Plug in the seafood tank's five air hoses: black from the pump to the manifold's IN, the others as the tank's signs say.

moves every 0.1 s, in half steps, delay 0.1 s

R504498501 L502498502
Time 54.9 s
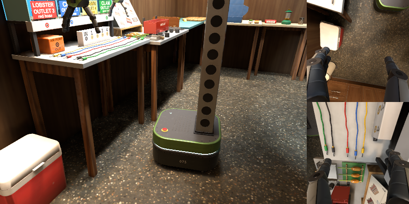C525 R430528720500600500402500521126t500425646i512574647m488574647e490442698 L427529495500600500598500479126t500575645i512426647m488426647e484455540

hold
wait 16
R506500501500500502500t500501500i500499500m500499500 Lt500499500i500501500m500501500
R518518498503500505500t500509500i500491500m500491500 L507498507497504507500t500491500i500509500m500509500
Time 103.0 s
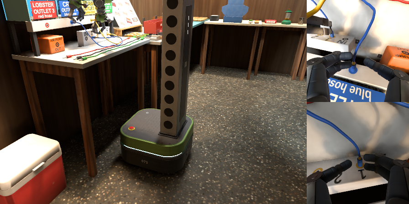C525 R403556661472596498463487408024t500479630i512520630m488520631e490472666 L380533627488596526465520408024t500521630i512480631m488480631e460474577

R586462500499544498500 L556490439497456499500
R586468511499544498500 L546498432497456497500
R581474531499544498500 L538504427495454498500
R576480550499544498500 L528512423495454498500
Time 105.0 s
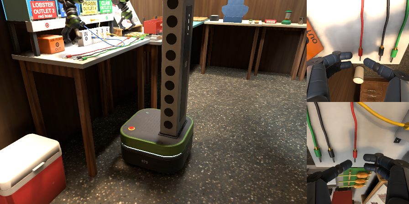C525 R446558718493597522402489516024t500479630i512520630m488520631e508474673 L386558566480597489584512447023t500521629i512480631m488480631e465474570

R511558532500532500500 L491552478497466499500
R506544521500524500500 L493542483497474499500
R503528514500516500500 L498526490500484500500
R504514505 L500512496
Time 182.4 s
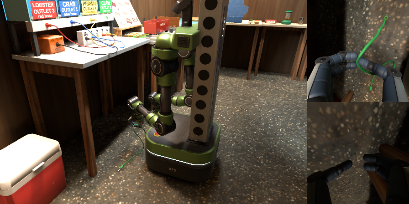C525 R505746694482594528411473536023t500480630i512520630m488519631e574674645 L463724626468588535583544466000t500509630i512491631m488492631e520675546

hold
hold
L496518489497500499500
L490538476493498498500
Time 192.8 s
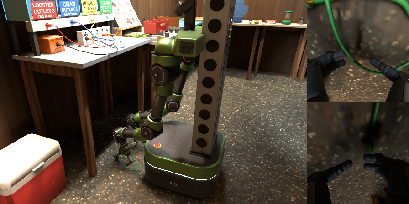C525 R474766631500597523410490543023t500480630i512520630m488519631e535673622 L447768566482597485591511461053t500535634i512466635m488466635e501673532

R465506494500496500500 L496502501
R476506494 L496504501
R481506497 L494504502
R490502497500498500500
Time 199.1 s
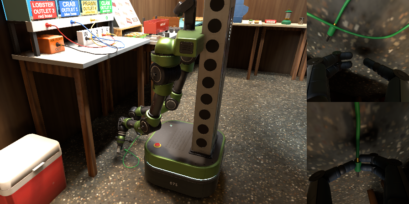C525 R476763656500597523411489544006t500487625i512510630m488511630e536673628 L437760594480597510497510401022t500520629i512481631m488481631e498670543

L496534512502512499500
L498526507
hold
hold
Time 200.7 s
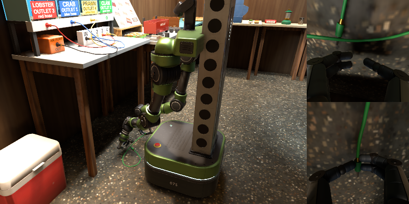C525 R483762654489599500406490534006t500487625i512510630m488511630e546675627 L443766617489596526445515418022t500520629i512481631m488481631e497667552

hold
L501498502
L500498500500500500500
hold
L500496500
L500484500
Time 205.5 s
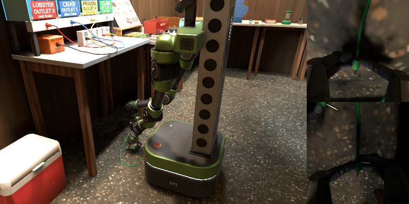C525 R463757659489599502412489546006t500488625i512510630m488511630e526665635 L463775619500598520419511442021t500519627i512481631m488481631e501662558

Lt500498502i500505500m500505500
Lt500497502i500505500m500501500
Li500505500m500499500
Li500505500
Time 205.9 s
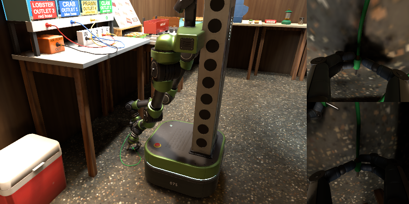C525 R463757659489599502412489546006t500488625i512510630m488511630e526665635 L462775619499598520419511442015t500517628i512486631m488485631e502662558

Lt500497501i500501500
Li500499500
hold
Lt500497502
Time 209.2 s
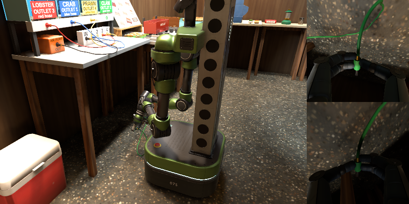C525 R484736676472596500419477446006t500488625i512510630m488511630e557672622 L469722611480594527461517410006t500511625i512489631m488487630e513671531

R534460499509458505500 L507496495502498499500
R533460498509458505500
R535460495509458505500
R536462494507458508500
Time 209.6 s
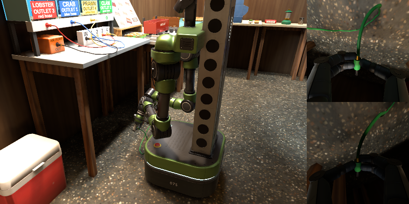C525 R490729676469595497437477426006t500488625i512510630m488511630e566671617 L470721610480594527462519409006t500511626i512489631m488487630e514671529

R534462493507458508500
R529468493507464506500
R523472493506470504500
R515482494503482503500
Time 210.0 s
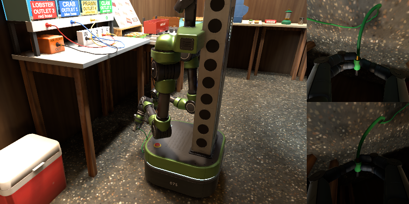C525 R495723675467594493458478412006t500488625i512510630m488511630e573670610 L470721610480594527462519409006t500511626i512489631m488487630e514671529

hold
hold
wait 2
R500496500 L502496499
R500490500e500490500 L502490499e500490500
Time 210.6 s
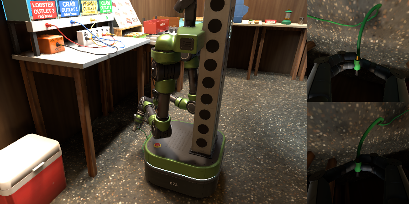C525 R497721674466594492463479410006t500488625i512510630m488511630e575669608 L470721610480594527462519409006t500511626i512489631m488487630e514671529

R500482500e500482500 L500482500e500482500
R500472500e500472500 L500472500e500472500
R500466500e500466500 L499466498e500466500
R500456500e500458500 L499456498e500458500
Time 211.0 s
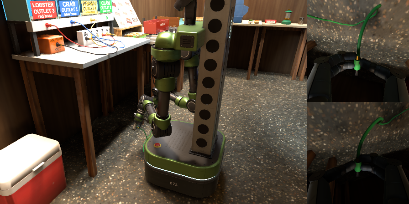C525 R497718674466594492463479410006t500488625i512510630m488511630e575667608 L470718610480594527462519409006t500511626i512489631m488487630e514669529

R502450499e500452500 L499450498e500452500
R502442499e500450500 L502444499e500450500
R501436497e500450500 L502438499e501450502
R499440498e500450500 L502442499e500450500
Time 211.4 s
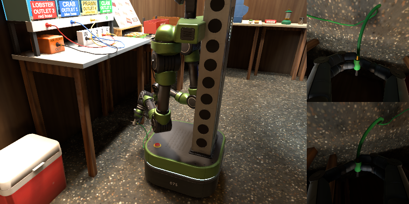C525 R497709674466594492463479410006t500488625i512510630m488511630e575659608 L470709610480594527462519409006t500511626i512489631m488487630e514661529

R500444500e500450500 L500444500e500450500
R500450500e500450500 L500448500e500450500
R500450500e500450500 L500448500e500450500
R500448500e500450500 L500448500e500450500
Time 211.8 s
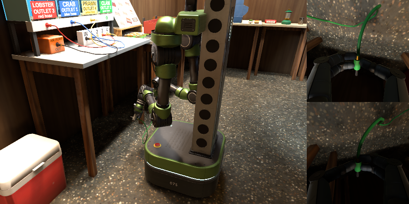C525 R497699674466594492463479410006t500488625i512510630m488511630e575650608 L470699610480594527462519409006t500511626i512489631m488487630e514652529

R500446500e500450500 L500448500e500450500
R500448500e500450500 L500450500e500450500
R502448499e500450500 L500448500e500450500
R502450499e500450500 L502450499e500450500
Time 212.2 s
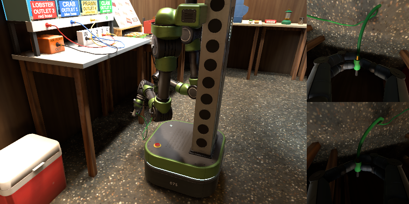C525 R497690674466594492463479410006t500488625i512510630m488511630e575641608 L470690610480594527462519409006t500511626i512489631m488487630e514643529

R502450499e500450500 L502450499e500450500
R499452498e500450500 L502452499e500450500
R499448498e500450500 L500448500e500450500
R499448498e500450500 L500448500e500450500
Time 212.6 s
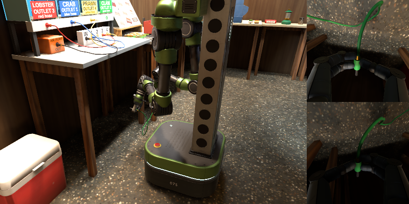C525 R497681674466594492463479410006t500488625i512510630m488511630e575632608 L470681610480594527462519409006t500511626i512489631m488487630e514634529

R500448500e500450500 L499448498e500450500
R502450499e500450500 L499450498e500450500
R502450499e500450500 L501450497e500450500
R502450499e500450500 L502450499e500450500
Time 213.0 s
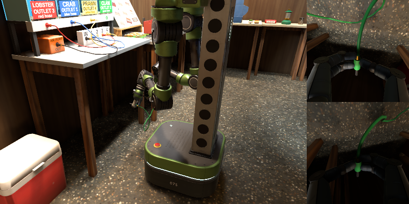C525 R497674674466594492463479410006t500488625i512510630m488511630e575623608 L470674610480594527462519409006t500511626i512489631m488487630e514625529

R500450500e500450500 L502450499e500450500
R500446500e500450500 L500448500e500450500
R500446500e500450500 L500448500e500450500
R502448499e500450500 L500448500e500450500
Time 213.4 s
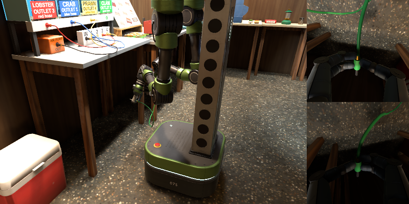C525 R497665674466594492463479410006t500488625i512510630m488511630e575615608 L470665610480594527462519409006t500511626i512489631m488487630e514616529

R501448497e500450500 L502448499e500450500
R501450497e500450500 L502450499e500450500
R499448498e500450500 L502448499e500450500
R500450500e500450500 L499450498e500450500
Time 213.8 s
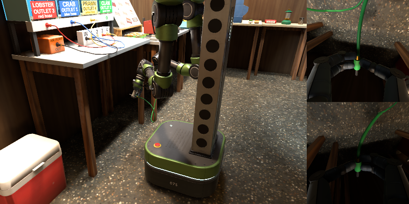C525 R497655674466594492463479410006t500488625i512510631m488511630e575606608 L470655610480594527462519409006t500511626i512489631m488487630e514608529

R500450500e500450500 L499450498e500450500
R502450499e500450500 L499450498e500450500
R502446499e500450500 L502448499e500450500
R502448499e500450500 L502448499e500450500
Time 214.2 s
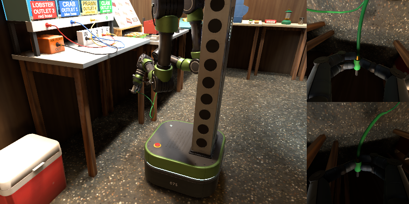C525 R497646674466594492463479410006t500488625i512510631m488511630e575597608 L470646610480594527462519409006t500511626i512489631m488487630e514599529

R502448499e500450500 L502448499e500450500
R501450497e500450500 L502450499e500450500
R499448498e500450500 L500450500e500450500
R499448498e500450500 L500450500e500450500
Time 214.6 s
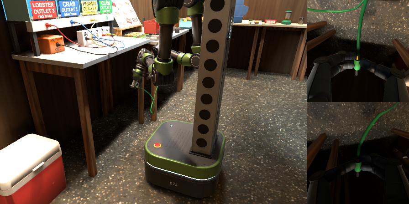C525 R497637674466594492463479410006t500488625i512510631m488511630e575588608 L470637610480594527462519409006t500511626i512489631m488487630e514590529

R500448500e500450500 L499448498e500450500
R502450499e500450500 L501450497e500450500
R502456499e500450500 L501456497e500450500
R502464499e500452500 L502464499e500452500
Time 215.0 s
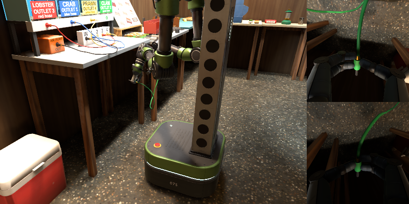C525 R497628674466594492463479410006t500488625i512510631m488511630e575579608 L470628610480594527462519409006t500511626i512489631m488487630e514581529

R502472499e500462500 L502472499e500462500
R502480499e500476500 L502480499e500476500
R501488497
hold
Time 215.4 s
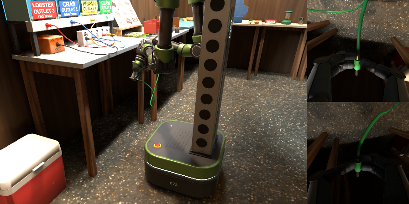C525 R497624674466594492463479410006t500488625i512510631m488511630e575572608 L470624610480594527462518409006t500511626i512489631m488487630e514574529

hold
hold
R500496500 L499496498
R500492500 L501492497
R500486500e500488500 L501486497e500488500
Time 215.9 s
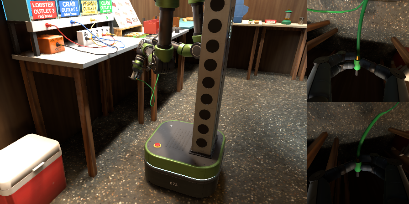C525 R497624674466594492463479410006t500488625i512510631m488511630e575572608 L470624610480594527462519409006t500511626i512489631m488487630e514574529

R502478499e500478500 L502478499e500478500
R502468499e500468500 L502470499e500468500
R501462497e500462500 L502462499e500462500
R501454497e500456500 L501454497e500456500
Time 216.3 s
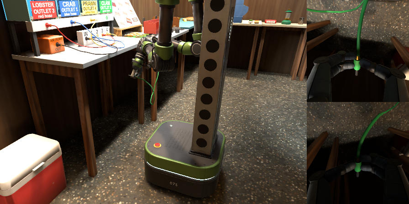C525 R497620674466594492463479410006t500488625i512510631m488511630e575569608 L470620610480594527462519409006t500511626i512489631m488487630e514571529

R501448497e500452500 L499448498e500452500
R502440499e500450500 L499442498e500450500
R502436499e500450500 L502438499e501450502
R502440499e500450500 L502442499e500450500
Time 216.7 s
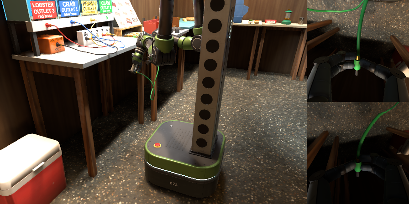C525 R497611674466594492463479410006t500488625i512510631m488511630e575561608 L470611610480594527462519409006t500511626i512489631m488487630e514563529

R501444497e500450500 L502444499e500450500
R499448498e500450500 L500448500e500450500
R499448498e500450500 L500448500e500450500
R500452500e500450500 L501450497e500450500
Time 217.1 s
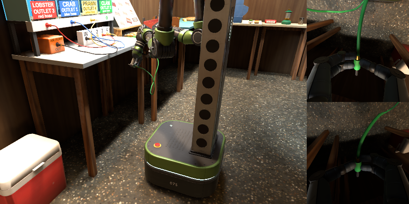C525 R497601674466594492463479410006t500488625i512510631m488511630e575552608 L470601610480594527462519409006t500511626i512489631m488487630e514554529

R502450499e500450500 L501450497e500450500
R502448499e500450500 L501448497e500450500
R502448499e500450500 L502448499e500450500
R502450499e500450500 L502450499e500450500
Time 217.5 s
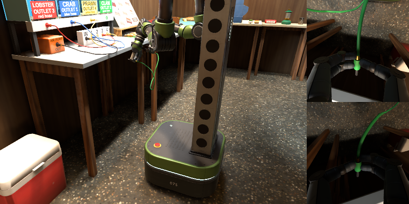C525 R496592674466594492463479410006t500488625i512510631m488511630e575543608 L470592610480594527462518409006t500511626i512489631m488487630e514545529

R501448497e500450500 L502448499e500450500
R501446497e500450500 L502448499e500450500
R501448497e500450500 L501448497e500450500
R502450499e500450500 L501450497e500450500
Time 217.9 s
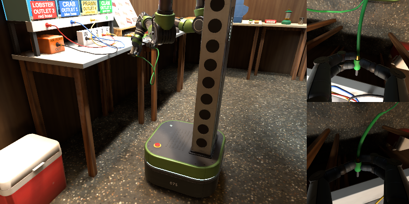C525 R496583674466594492463479410006t500488625i512510631m488511630e575534608 L470583610480594527462519409006t500511626i512489631m488487630e514536529

R502450499e500450500 L501450497e500450500
R502450499e500450500 L502450499e500450500
R501446497e500450500 L502448499e500450500
R501446497e500450500 L502448499e500450500
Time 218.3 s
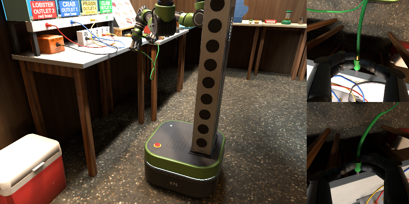C525 R497575674466594492463479410006t500488625i512510631m488511630e575525608 L470574610480594527462519409006t500511626i512489631m488487630e514527529

R501448497e500450500 L499448498e500450500
R502450499e500450500 L499450498e500450500
R502450499e500450500 L501450497e500450500
R502448499e500450500 L502448499e500450500
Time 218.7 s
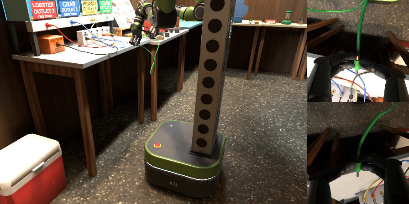C525 R497566674466594492463479410006t500488625i512510631m488511630e575516608 L470566610480594527462519409006t500511626i512489631m488487630e514518529

R501448497e500450500 L502448499e500450500
R501446497e500450500 L502448499e500450500
R501450497e500450500 L501450497e500450500
R501448497e500450500 L501450497e500450500
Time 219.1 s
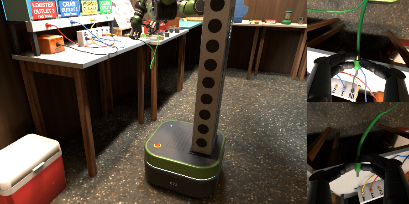C525 R497557674466594492463479410006t500488625i512510631m488511630e575508608 L470557610480594527462519409006t500511626i512489631m488487630e514509529

R501450497e500450500 L501448497e500450500
R502448499e500450500 L501448497e500450500
R502450499e500450500 L502450499e500450500
R502448499e500450500 L502450499e500450500
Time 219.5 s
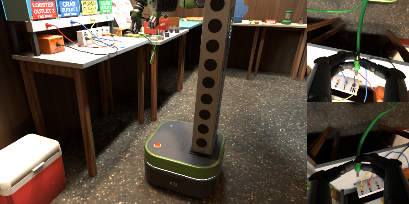C525 R497548674466594492463479410006t500488625i512510631m488511630e575499608 L470548610480594527462519409006t500511626i512489631m488487630e514501529

R501448497e500450500 L502450499e500450500
R501448497e500450500 L501450497e500450500
R501448497e500450500 L501448497e500450500
R501450497e500450500 L501448497e500450500
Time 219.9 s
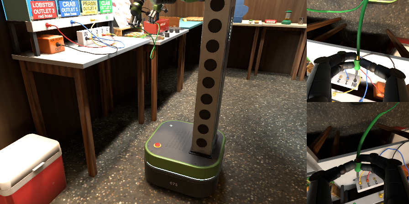C525 R497539674466594492463479410006t500488625i512510631m488511630e575490608 L470539610480594527462519409006t500511626i512489631m488487630e514492529

R502450499e500450500 L501448497e500450500
R502452499e500450500 L501452497e500450500
R502456499e500450500 L501458497e500450500
R501464497e500456500 L502466499e500456500
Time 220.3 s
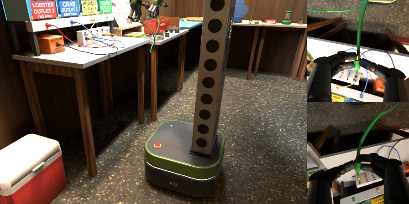C525 R497531674466594492463479410006t500488625i512510631m488511630e575481608 L470530610480594527462519409006t500511626i512489631m488487630e514483529

R501474497e500466500 L504474499e500466500
R501482497e500480500 L503482497e500480500
L501490497
hold
